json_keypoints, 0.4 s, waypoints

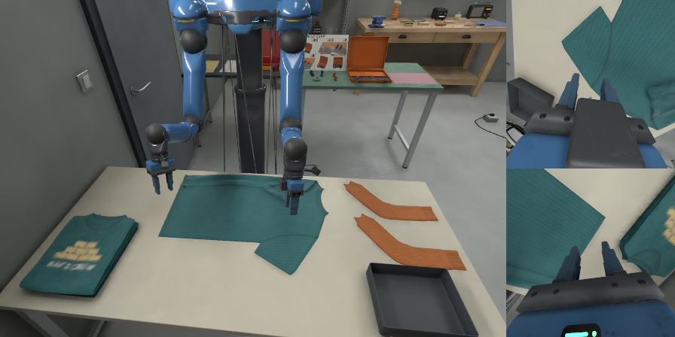R 582 -259 176, 25 0 -97, 70 -69 19, 41. L 638 240 175, 26 0 -97, -93 -26 -25, 43. Base. Camera 1346 205 907, -78 -11 -62, -12 99 -3
{"right": {"points": [551.7, -259.0, 291.9, 561.0, -238.3, 170.2, 603.7, -280.3, 181.5]}, "left": {"points": [607.3, 239.8, 291.5, 608.9, 231.4, 167.7, 667.3, 248.0, 183.2]}, "base": [0.0, 0.0, 0.000]}

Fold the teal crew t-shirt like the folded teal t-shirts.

{"right": {"points": [551.5, -259.0, 292.1, 560.8, -238.2, 170.4, 603.5, -280.3, 181.7]}, "left": {"points": [607.2, 239.9, 291.5, 608.8, 231.5, 167.8, 667.2, 248.1, 183.3]}, "base": [41.6, 0.1, 0.002]}
